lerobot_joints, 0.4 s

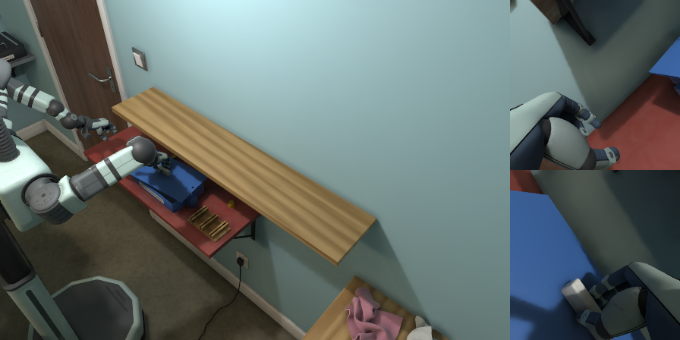R joints 108 17 52 103 37 29 -28, 544 -39 917, 9 1 -100, 95 30 9, 10, tips 11 27 104, 16 50 105, 3 49 105, -10 48 102. L joints 129 64 27 129 18 41 -48, 493 266 955, 26 -9 -96, -97 -5 -26, 18, tips 13 -18 104, 13 -61 105, 5 -36 62, -8 -34 56. Torso joints 769. Base. Camera -100 -1203 2116, 53 50 -69, 70 -72 1
{"right_j1.pos": 108.1, "right_j2.pos": 17.1, "right_j3.pos": 52.1, "right_j4.pos": 103.0, "right_j5.pos": 37.4, "right_j6.pos": 28.8, "right_j7.pos": -27.8, "right_grip.pos": 12, "right_thumb_x.pos": 11.5, "right_thumb_y.pos": 26.9, "right_thumb_z.pos": 104.0, "right_index_x.pos": 15.8, "right_index_y.pos": 49.8, "right_index_z.pos": 105.4, "right_middle_x.pos": 2.7, "right_middle_y.pos": 49.0, "right_middle_z.pos": 104.9, "right_ring_x.pos": -10.0, "right_ring_y.pos": 47.7, "right_ring_z.pos": 101.6, "left_j1.pos": 129.0, "left_j2.pos": 63.6, "left_j3.pos": 26.8, "left_j4.pos": 128.5, "left_j5.pos": 18.1, "left_j6.pos": 40.7, "left_j7.pos": -47.7, "left_grip.pos": 22, "left_thumb_x.pos": 12.9, "left_thumb_y.pos": -17.6, "left_thumb_z.pos": 104.4, "left_index_x.pos": 12.8, "left_index_y.pos": -60.5, "left_index_z.pos": 104.9, "left_middle_x.pos": 5.5, "left_middle_y.pos": -36.0, "left_middle_z.pos": 62.1, "left_ring_x.pos": -8.2, "left_ring_y.pos": -33.5, "left_ring_z.pos": 55.8, "t1.pos": 768.7, "forward.pos": 0.0, "left.pos": 0.0, "turn_left.pos": 0.0}

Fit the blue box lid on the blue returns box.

{"right_j1.pos": 106.4, "right_j2.pos": 17.4, "right_j3.pos": 52.7, "right_j4.pos": 99.9, "right_j5.pos": 34.9, "right_j6.pos": 27.2, "right_j7.pos": -32.7, "right_grip.pos": 0, "right_thumb_x.pos": 11.5, "right_thumb_y.pos": 57.9, "right_thumb_z.pos": 89.1, "right_index_x.pos": 17.0, "right_index_y.pos": 29.7, "right_index_z.pos": 95.8, "right_middle_x.pos": 3.7, "right_middle_y.pos": 41.0, "right_middle_z.pos": 100.9, "right_ring_x.pos": -10.0, "right_ring_y.pos": 41.7, "right_ring_z.pos": 98.6, "left_j1.pos": 129.0, "left_j2.pos": 63.6, "left_j3.pos": 26.7, "left_j4.pos": 128.6, "left_j5.pos": 18.0, "left_j6.pos": 40.8, "left_j7.pos": -47.8, "left_grip.pos": 22, "left_thumb_x.pos": 13.3, "left_thumb_y.pos": -16.8, "left_thumb_z.pos": 104.3, "left_index_x.pos": 12.8, "left_index_y.pos": -60.2, "left_index_z.pos": 104.9, "left_middle_x.pos": 5.4, "left_middle_y.pos": -36.3, "left_middle_z.pos": 61.8, "left_ring_x.pos": -8.2, "left_ring_y.pos": -33.5, "left_ring_z.pos": 55.9, "t1.pos": 768.8, "forward.pos": 0.1, "left.pos": -0.2, "turn_left.pos": 0.0}
